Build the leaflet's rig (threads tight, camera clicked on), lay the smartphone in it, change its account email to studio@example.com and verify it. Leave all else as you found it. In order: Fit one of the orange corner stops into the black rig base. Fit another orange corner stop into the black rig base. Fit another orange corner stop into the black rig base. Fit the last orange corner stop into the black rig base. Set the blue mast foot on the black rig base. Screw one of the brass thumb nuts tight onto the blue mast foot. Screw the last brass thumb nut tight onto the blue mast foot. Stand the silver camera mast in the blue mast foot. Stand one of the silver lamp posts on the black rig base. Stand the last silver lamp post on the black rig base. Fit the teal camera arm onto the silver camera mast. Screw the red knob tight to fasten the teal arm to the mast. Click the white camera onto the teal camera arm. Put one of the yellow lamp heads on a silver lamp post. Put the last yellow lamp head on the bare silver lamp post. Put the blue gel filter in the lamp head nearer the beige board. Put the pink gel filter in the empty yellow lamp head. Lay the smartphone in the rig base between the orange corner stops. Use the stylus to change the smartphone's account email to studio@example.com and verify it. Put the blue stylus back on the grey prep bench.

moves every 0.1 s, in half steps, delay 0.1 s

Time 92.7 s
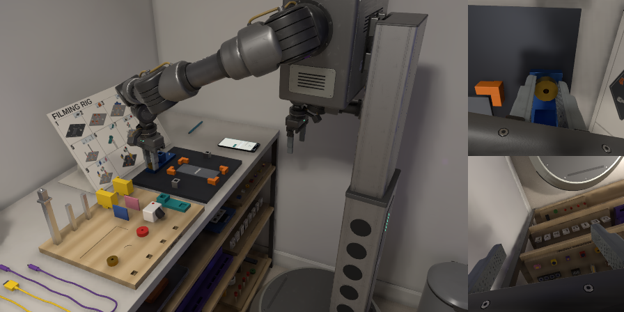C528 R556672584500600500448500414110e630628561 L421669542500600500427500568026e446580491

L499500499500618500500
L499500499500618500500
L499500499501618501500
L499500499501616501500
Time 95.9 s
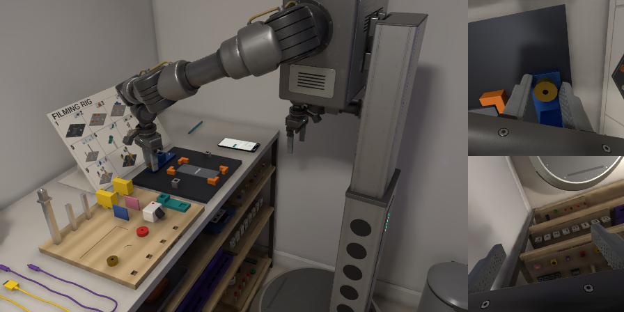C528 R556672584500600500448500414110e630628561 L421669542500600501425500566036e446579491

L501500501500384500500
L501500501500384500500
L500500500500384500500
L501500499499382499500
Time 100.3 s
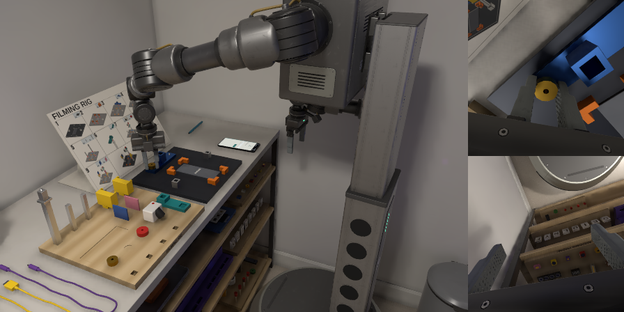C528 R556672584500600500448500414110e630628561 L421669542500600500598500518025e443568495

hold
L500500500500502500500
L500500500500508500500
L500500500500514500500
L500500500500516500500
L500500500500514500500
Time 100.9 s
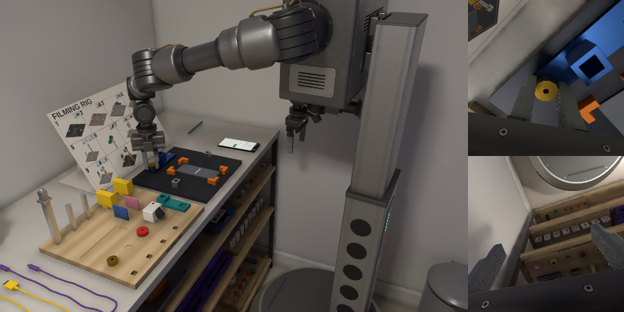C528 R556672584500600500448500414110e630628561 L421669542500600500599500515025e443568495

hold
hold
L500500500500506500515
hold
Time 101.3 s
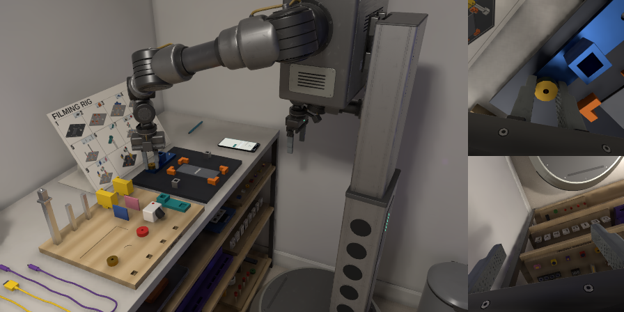C528 R556672584500600500448500414110e630628561 L421669542500600500599500511025e443568495

L500500500500504500500
hold
L500496500
L500474500
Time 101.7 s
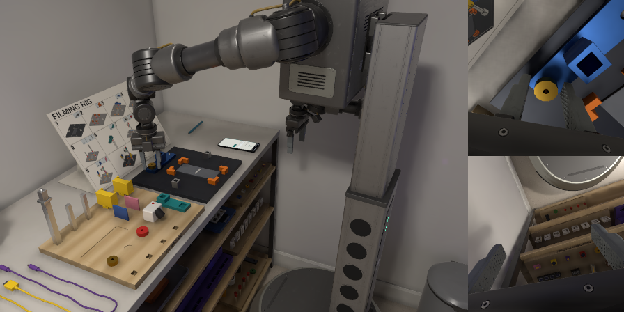C528 R556672584500600500448500414110e630628561 L421669542500600500600500509040e443568495

L499452499
L499440493500496500500
L502446484500488500508
L499466462500472500500
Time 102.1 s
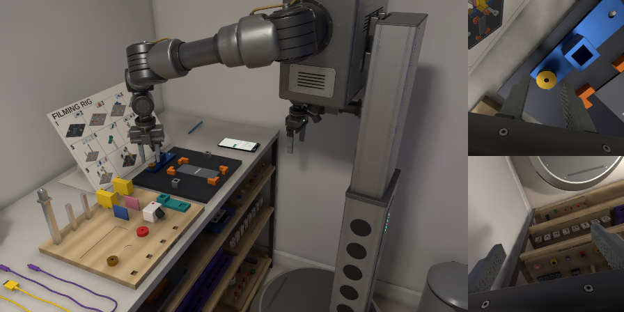C528 R556672584500600500448500414110e630628561 L421661542500600500599500510040e440562492

L498484441500456500500
L496496415501438499500
L495498397501424499500
L497498384499414499500
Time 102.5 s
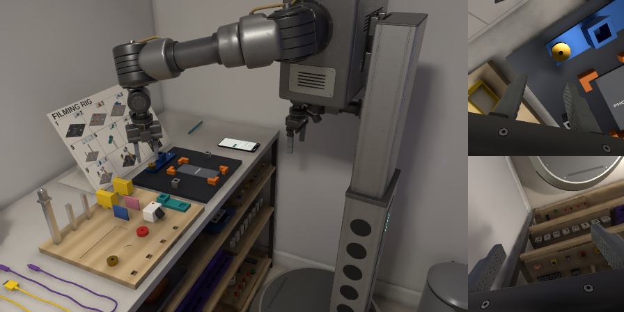C528 R556672584500600500448500414110e630628560 L421656530500600500592500540048e436560477

L498498383499410499500
L498498383500410500500
L498498383500412500500
L497496381500410500500
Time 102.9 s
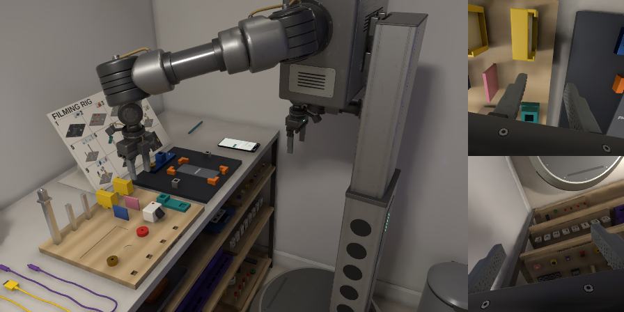C528 R556672584500600500448500414110e630628560 L420655505500600500549500587048e435563452

L495496383500410500500
L497498381499412499500e530488399
L497498381499412499500e534482403
L497496381500410500500
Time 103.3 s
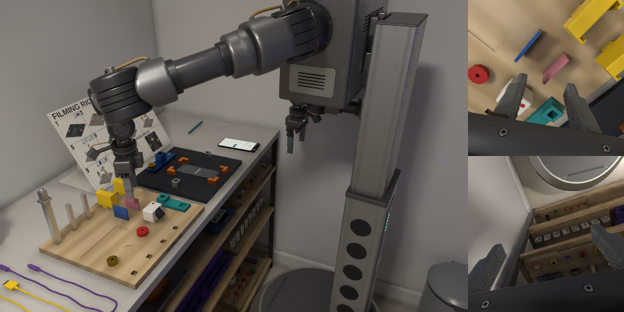C528 R556672584500600500448500414110e630628560 L419655479500600500485500599048e441562428

L498496383500410500500
L498498383500412500500
L497498384500412500500
L497496390499416499500
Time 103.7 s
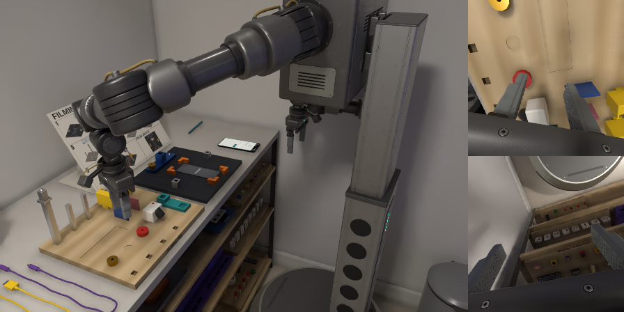C528 R556672584500600500448500414110e630628560 L418654454500600500427500568048e450558409

L496498398500422500500
L497512419500438500500
L498526441500456500500
L499540467500476500500
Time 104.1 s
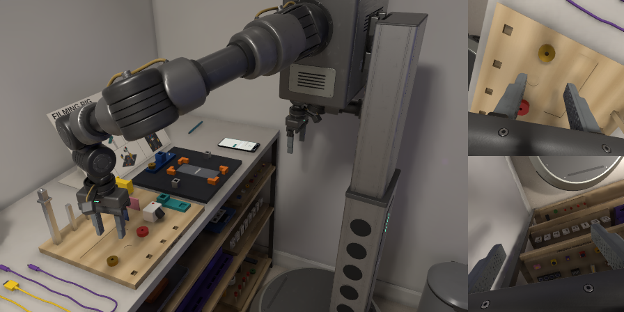C528 R556672584500600500448500414110e630628560 L418654432500600500402500519048e458555398

L499542487499490501500
L501530499
hold
hold
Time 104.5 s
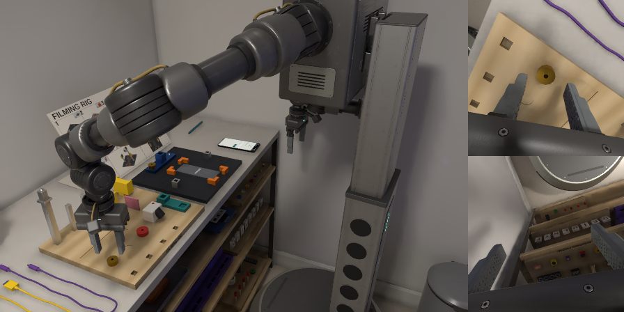C528 R556672584500600500448500414110e630628560 L418662428500600500400500507048e458558398

L500498500
L500502500
L499518501
L499536501500498497500
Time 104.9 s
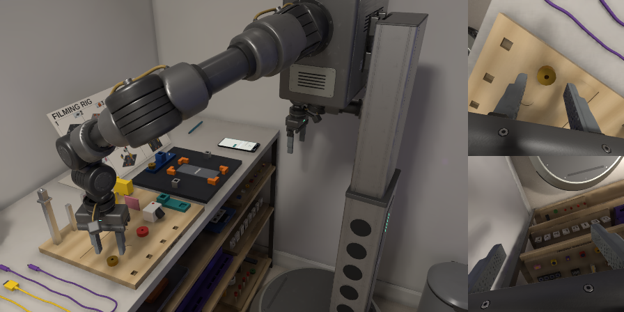C528 R556672584500600500448500414110e630628561 L418662428499600500400499507048e458558398

L499542501
L500536500
L500520500
hold
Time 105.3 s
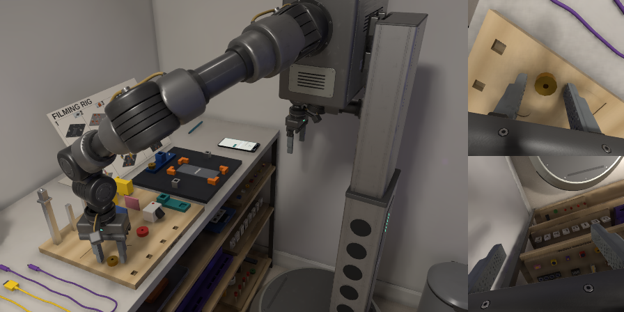C528 R556672584500600500448500414110e630628561 L417670428501600500400501506048e457563402

hold
L500500500500500503460
L500500500501500501460
L500500500500500500460
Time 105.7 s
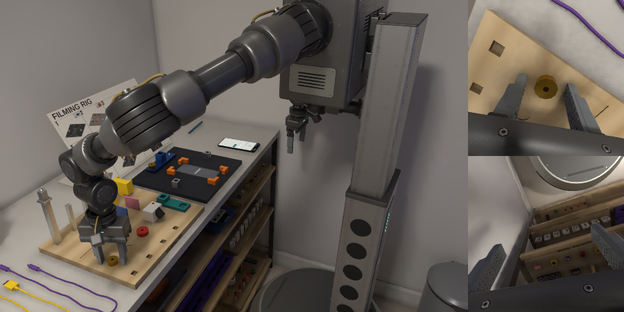C528 R556672584500600500448500414110e630628561 L417671428500600500400500506048e457563402

L500498500500500500460
hold
hold
hold
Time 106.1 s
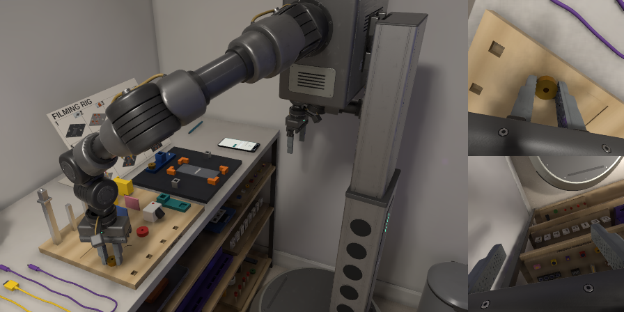C528 R556672584500600500448500414110e630628561 L417671428500600500400500506025e457563401

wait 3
L499474501
L500452503
L502450520500496500500e500472492
L506462541500490500500
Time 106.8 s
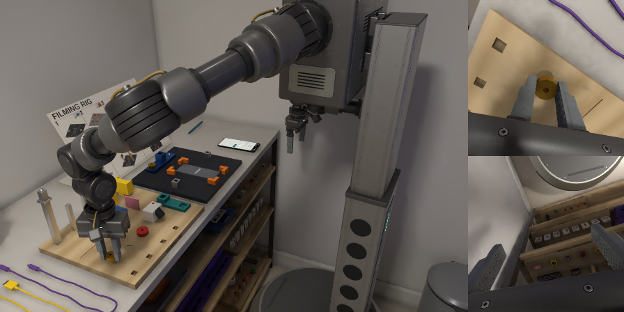C528 R556672584500600500448500414110e630628561 L417666428500600500400500506025e458560400

L508476572499482499500
L509486599499474499500
L510488618500468500500
L513488620500466500500
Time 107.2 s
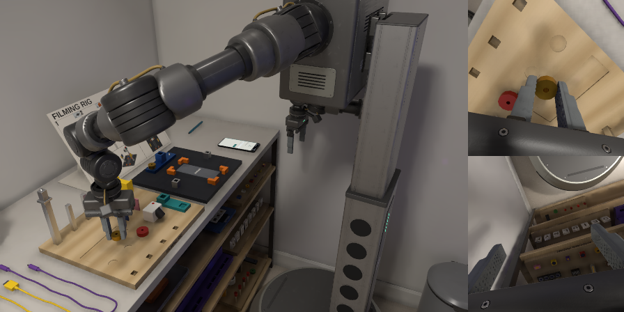C528 R556672584500600500448500414110e630628561 L419660443500600500400500493025e454560404

L514486625500466500500
L514486628501466499500e457520583
L514488625501466499500e456504590
L514488625500466500500e454490600
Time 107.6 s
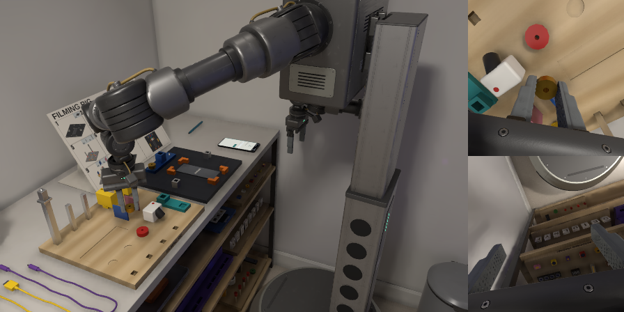C528 R556672584500600500448500414110e630628561 L422658469500600500405500469025e446565419

L514486625500464500500e455482612
L514486625500464500500e462478614
L513486623500466500500e472482615
L514486625500466500500e482492617
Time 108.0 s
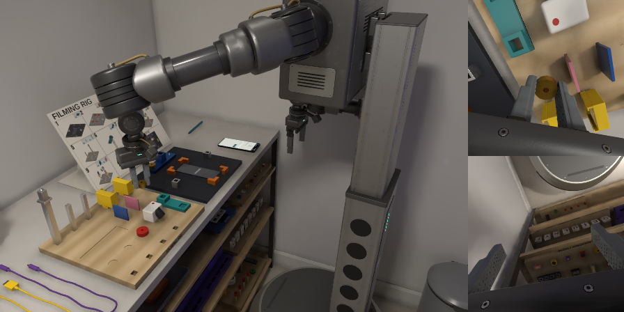C528 R556672584500600500448500414110e630628561 L425655495500600500416500446025e437562441

L514486625501466499500e489490621
L513486623500466500500e498488619
L513486623500466500500
L516488623500466500500
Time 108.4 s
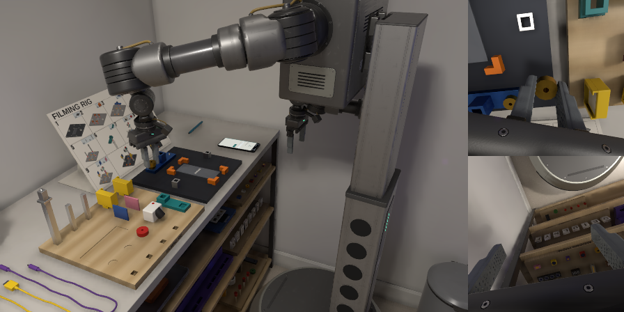C528 R556672584500600500448500414110e630628561 L428652522500600500432500426025e434559467

L514488625501466501500
L514488625501466501500
L513494615500468500500
L511504603500472500500
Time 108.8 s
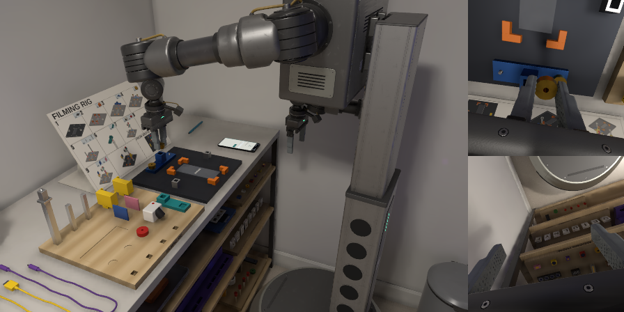C528 R556672584500600500448500414110e630628561 L431650549500600500453500412025e440561493

L508532578501478501500
L503556547501486501500
L500564520
L499554504
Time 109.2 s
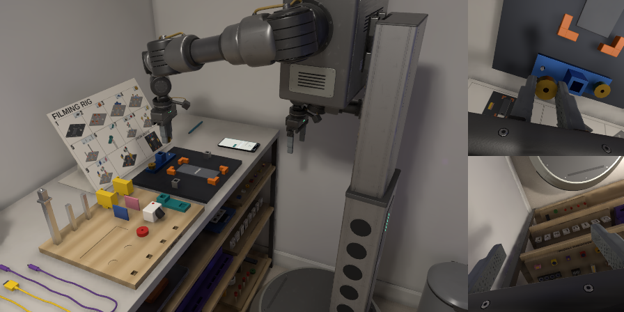C528 R556672585500600500448500414110e630628561 L433656566501600500469500405025e452565513

L499532499
hold
hold
hold
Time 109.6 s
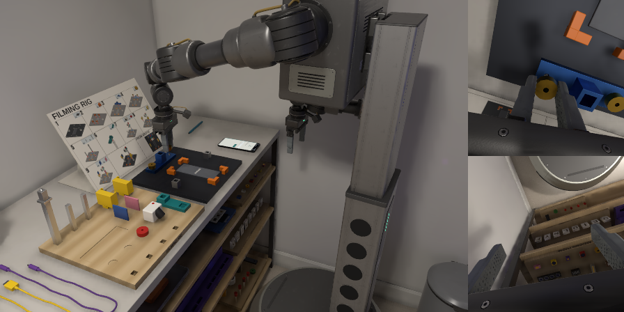C528 R556672584500600500448500414110e630628561 L433663567500600500469501405025e455569516

L501506499
L501510499499498501500
L501512499
L500510500
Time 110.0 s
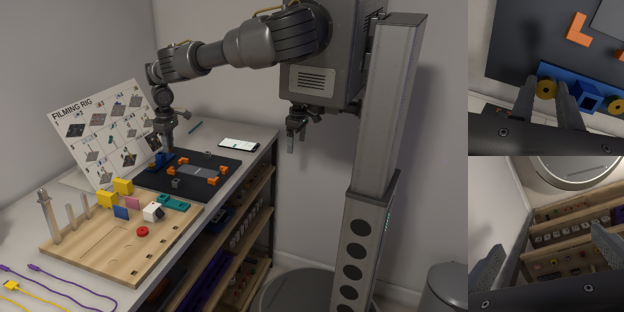C528 R556672584500600500448500414110e630628561 L433664567500600500470500405025e456570517

L500510500
L500508500
L499506499
L500506500
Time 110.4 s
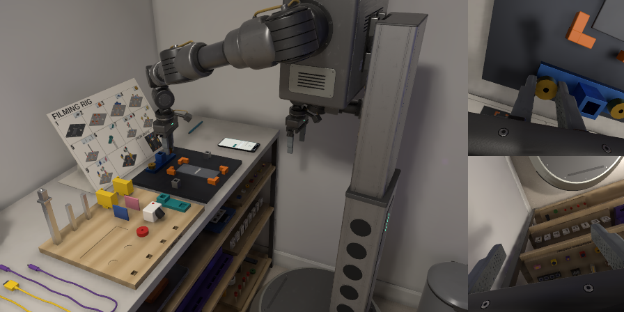C528 R556672584500600500448500414110e630628561 L433666567500600500470500405025e457571518

hold
L500504497
hold
hold
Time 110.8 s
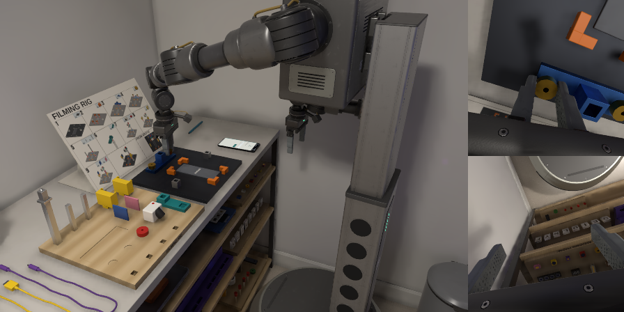C528 R556672584500600500448500414110e630628561 L433667567500600500470500405025e458572518

hold
L501500499500546500500
L500500497500594500500
L500500497500614500500
